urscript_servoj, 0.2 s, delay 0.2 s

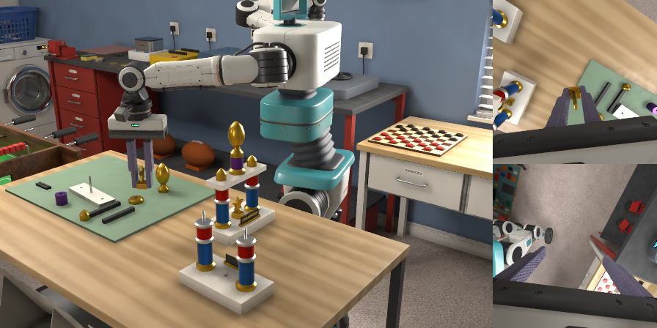R joints 105 6 68 127 65 97 43, 138 -506 1093, 0 0 -100, 0 -100 0, 128. L joints 66 118 -71 99 -79 85 -86, 221 629 999, 1 0 -100, 94 35 1, 23. Torso joints 396. Base. Camera -508 1646 1506, 38 -85 -35, -92 -40 -1
servoj([1.8345, 0.1041, 1.1794, 2.2132, 1.1417, 1.6909, 0.7458]) # right
rq_move(0) # right
servoj([1.1464, 2.0532, -1.2414, 1.7332, -1.3800, 1.4776, -1.5055]) # left
rq_move(208) # left
set_torso([0.396])
set_base([0.000, 0.000, 0.0000])

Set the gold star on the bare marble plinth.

servoj([1.8329, 0.1036, 1.1812, 2.2144, 1.1435, 1.6898, 0.7460]) # right
servoj([1.1851, 2.1945, -1.2967, 1.5870, -1.3443, 1.5183, -1.5309]) # left
rq_move(254) # left
